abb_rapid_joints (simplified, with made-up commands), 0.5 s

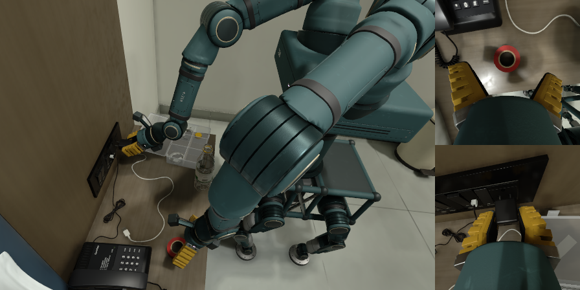R joints -16 112 -13 59 -149 44 -17, 642 34 116, 82 0 -57, 0 -100 0, 33. L joints 48 83 -3 96 154 28 -40, 401 341 75, 41 -10 -91, -24 -97 0, 87. Torso joints 53. Camera 384 651 788, -6 -71 -71, -99 -4 12
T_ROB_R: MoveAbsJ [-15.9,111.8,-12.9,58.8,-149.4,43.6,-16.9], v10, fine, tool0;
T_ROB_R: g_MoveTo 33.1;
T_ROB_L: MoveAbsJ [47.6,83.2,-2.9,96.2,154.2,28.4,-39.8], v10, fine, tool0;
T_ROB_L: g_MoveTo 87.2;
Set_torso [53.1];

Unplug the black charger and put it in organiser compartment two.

T_ROB_R: MoveAbsJ [-17.1,110.6,-12.4,64.9,-150.4,47.7,-14.2], v50, fine, tool0;
T_ROB_R: g_MoveTo 4.1;
T_ROB_L: g_MoveTo 86.7;
